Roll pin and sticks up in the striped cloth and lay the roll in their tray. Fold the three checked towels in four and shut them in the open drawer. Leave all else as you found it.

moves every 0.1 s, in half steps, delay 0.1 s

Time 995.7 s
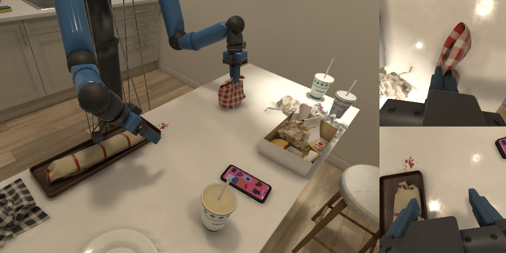C538 R475631402547578540572492431094e414599449 L560628495517597482430525567006e494606550

hold
hold
hold
hold
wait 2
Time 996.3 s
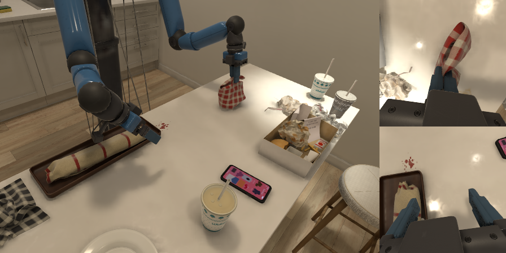C538 R475631402547578540572492431094e414599449 L560628495517597483430524567006e494606550

hold
hold
hold
hold
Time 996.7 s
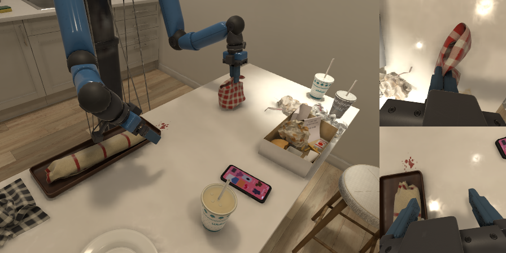C538 R475631402547578540572492431094e414599449 L560628495517597482430525567006e494606550

hold
hold
hold
L500500502502500500500
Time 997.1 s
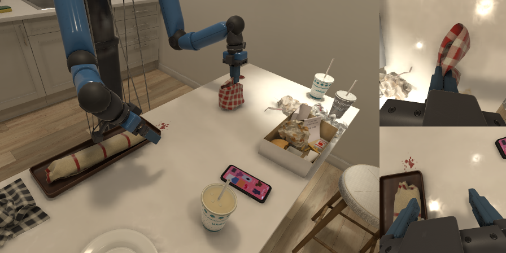C538 R475631402547578540572492431094e414599449 L560628495518597481430526566006e493607551

L500498500
hold
hold
hold
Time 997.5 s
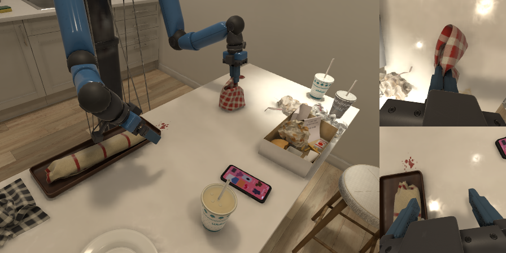C538 R475631402547578540572492431094e414599449 L560628495518597483430525567006e494606550

hold
hold
hold
hold
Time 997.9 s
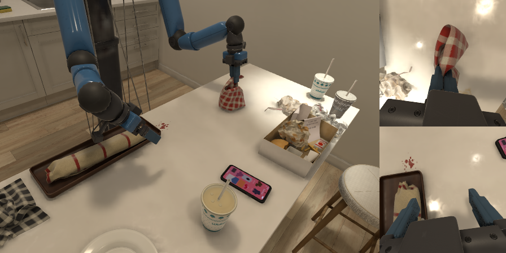C538 R475631402547578540572492431094e414599449 L560628495518597483430525567006e494606550

hold
hold
hold
hold
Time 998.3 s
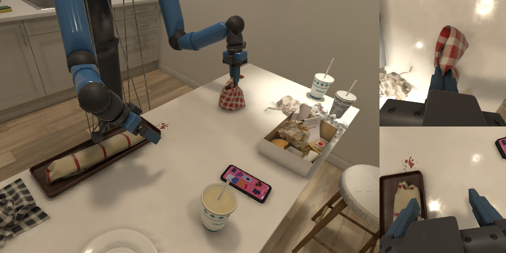C538 R475631402547578540572492431094e414599449 L560628495518597483430525567006e494606550

hold
hold
hold
hold
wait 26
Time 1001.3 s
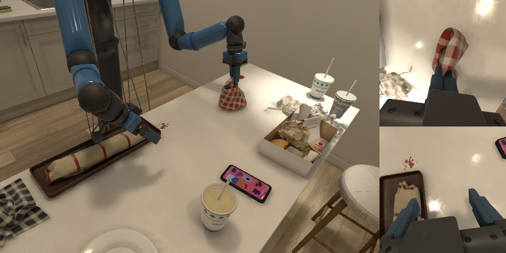C538 R475631402547578540572492431094e414599449 L560628495518597483430524567006e494606550

hold
hold
hold
hold
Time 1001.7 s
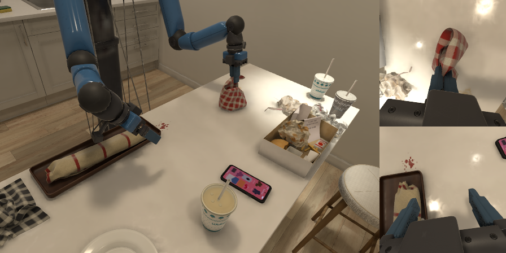C538 R475631402547578540572492431094e414599449 L560628495518597483430524567006e494606550

hold
hold
hold
R500494500498500498500 L503498518500494500500
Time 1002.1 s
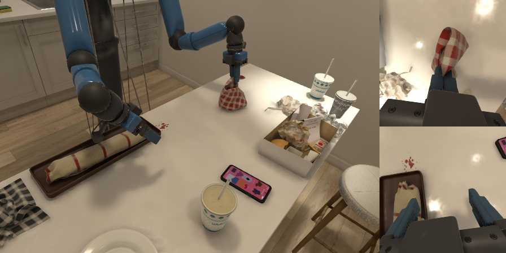C538 R475631402547578540572492431094e414599449 L560628495518597483430525567006e494606550

R500490498498502498500 L506496538498490498500
R500484498498504498500 L509496558498486498500
R500480498496506496500 L512494573500482498500
R500478498496506496500 L512494581500480496500
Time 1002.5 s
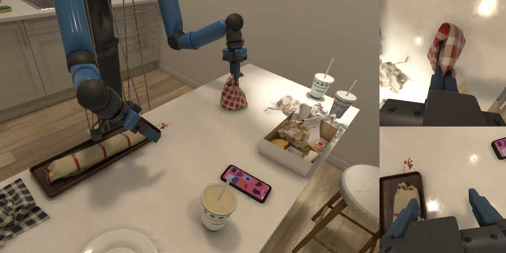C538 R476628401550578537570489429094e413600450 L562627507520597484423526559006e491608556

R500480498496504496500 L508496582500478496500
R502480496496504496500 L506496580500478496500
R502480496496506496500 L506496580500480498500
R500478496496506496500 L502498582500478498500
